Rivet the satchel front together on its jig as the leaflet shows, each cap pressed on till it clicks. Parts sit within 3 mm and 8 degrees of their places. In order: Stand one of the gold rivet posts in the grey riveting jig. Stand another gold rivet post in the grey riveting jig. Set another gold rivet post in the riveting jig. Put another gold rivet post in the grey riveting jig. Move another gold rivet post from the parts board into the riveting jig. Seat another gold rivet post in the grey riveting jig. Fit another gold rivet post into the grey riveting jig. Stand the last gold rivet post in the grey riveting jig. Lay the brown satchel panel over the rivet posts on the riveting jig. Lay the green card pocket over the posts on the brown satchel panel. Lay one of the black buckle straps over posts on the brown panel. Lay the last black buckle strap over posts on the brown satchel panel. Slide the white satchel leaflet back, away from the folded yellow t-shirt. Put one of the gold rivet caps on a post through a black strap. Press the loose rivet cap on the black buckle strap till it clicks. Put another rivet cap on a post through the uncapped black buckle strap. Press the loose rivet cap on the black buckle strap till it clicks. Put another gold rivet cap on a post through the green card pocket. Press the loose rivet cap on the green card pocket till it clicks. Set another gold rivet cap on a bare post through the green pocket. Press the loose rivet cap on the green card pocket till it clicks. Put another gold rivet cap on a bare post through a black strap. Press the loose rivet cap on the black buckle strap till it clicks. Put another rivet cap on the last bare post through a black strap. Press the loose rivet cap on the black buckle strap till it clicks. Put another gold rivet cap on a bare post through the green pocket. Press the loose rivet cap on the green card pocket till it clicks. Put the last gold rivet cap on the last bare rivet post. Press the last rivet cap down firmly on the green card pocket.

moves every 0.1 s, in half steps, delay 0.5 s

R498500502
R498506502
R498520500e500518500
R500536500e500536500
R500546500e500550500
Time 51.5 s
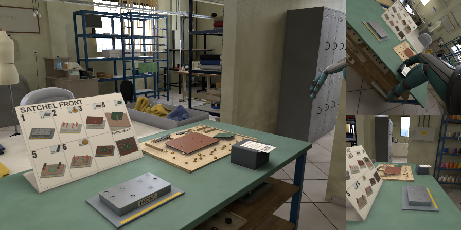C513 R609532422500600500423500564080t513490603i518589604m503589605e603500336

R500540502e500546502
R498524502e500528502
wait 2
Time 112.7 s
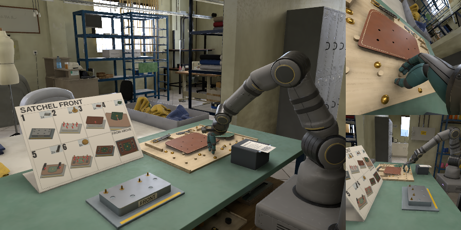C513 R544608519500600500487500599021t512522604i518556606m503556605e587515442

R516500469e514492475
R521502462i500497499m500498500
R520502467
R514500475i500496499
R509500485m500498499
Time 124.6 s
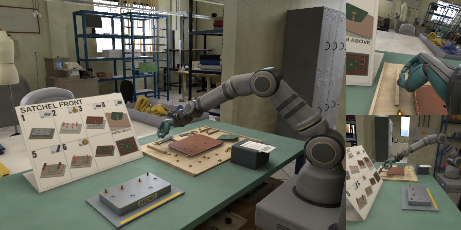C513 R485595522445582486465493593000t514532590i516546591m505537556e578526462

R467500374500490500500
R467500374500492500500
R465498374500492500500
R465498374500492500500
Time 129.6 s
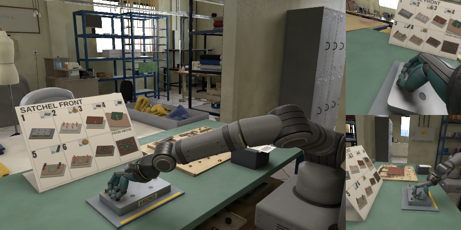C513 R457605420450583474445493583000t515530591i516547591m506537557e570546400

R500494502m500500502
R500486502
R511476509
R528472520
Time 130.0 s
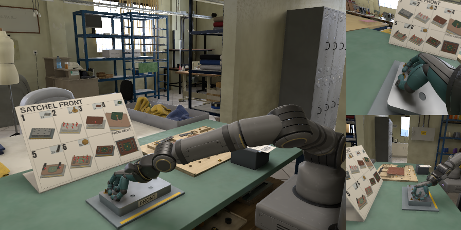C513 R457605420450583474445493583003t515528591i515551591m506537560e570546400

R536476527
R536484526
R525492518500500498500
hold
hold
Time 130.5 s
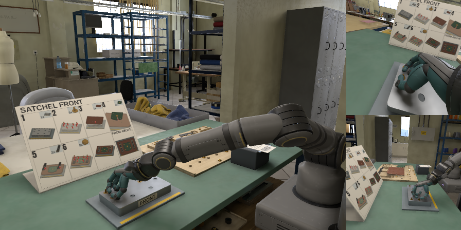C513 R457603420450583474445493583004t515527591i515552591m506536562e571545400

hold
hold
R509482517
R521466539500502500500
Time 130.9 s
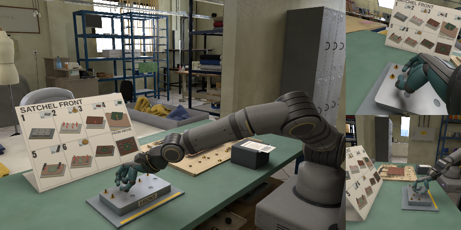C513 R463600424450583474444493583004t515527591i515552591m506536562e575538401

R537464570500510498500
R551476593500516496500
R558490606500522494500
R562496612500526494500
R562498614500526494500
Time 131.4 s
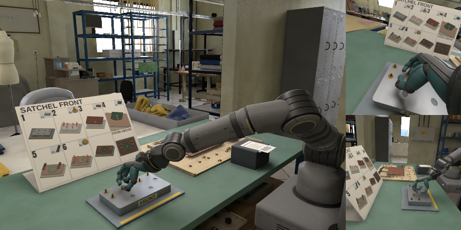C513 R464599425451583474444493583004t515527591i515552591m506536562e576537402

R562498614500526494500
R562500616500526494500
R562500614500526494500
R562500614500526494500
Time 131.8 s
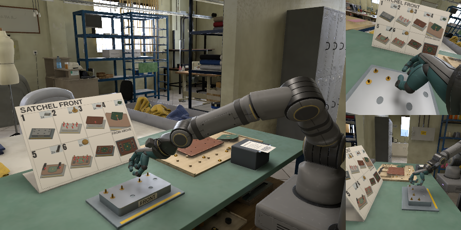C513 R471594439450584478451494587004t515527591i515552591m506536562e579530406

R564498614502528494500
R564498614502528494500
R562498614502526494500
R562500614500526494500
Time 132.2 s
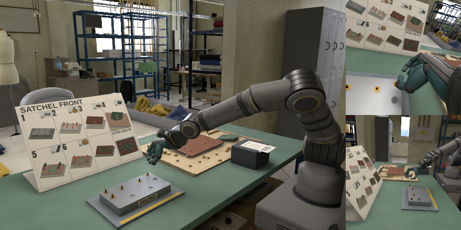C513 R483594460450585485466496594004t515527591i515552591m506536562e581526409

R562500614500526494500
R562500614500526494500
R562498614500526494500
R562498614500526494500
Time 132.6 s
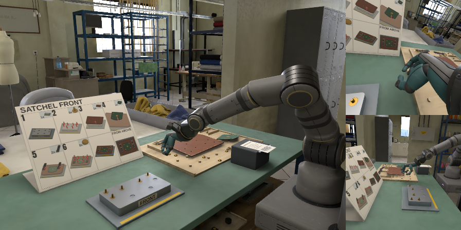C513 R495594482451587495484496599004t515527591i515552591m506536562e580524415

R562500614502526494500e469516540
R562500614502526496500
R562500614502528496500
R562498614500528496500
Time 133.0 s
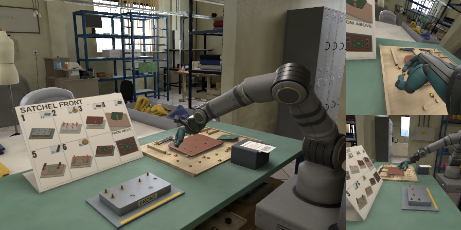C513 R506594503454589502499497600004t515527591i515552591m506536562e577523423

R562498614500526494500
R562498612500526494500
R562500614502526494500
R562500612502526494500
